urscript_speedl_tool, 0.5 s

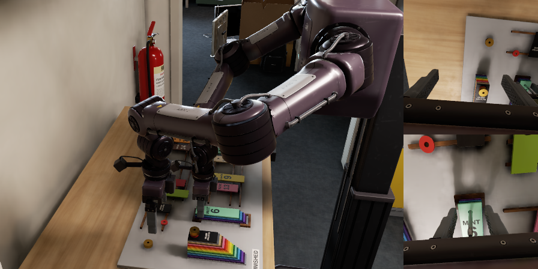R 23 844 995, 0 100 0, 12 0 99, 48. L -93 698 801, 0 100 0, 12 0 99, 110. Base. Camera 1632, 1 50 86, 100 -3 0

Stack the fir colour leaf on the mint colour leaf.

speedl(in_tool([0.000, 0.005, -0.070, 0.00, 0.00, 0.00]), a=5) # right
rq_move(144) # right
speedl(in_tool([0.000, 0.000, 0.000, 0.00, 0.00, 0.00]), a=5) # left
rq_move(0) # left
set_base([0.000, 0.000, 0.000])
